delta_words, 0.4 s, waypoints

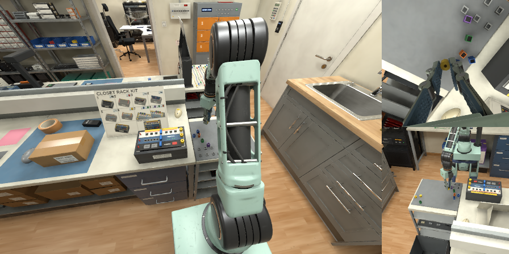R 99 541 575, 0 100 1, -59 1 -80, 18. Base. Camera 677, 0 72 69, 100 0 0

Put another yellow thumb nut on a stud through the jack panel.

R left 80 up 20 near 20 ccw 36 close 18 B500500500
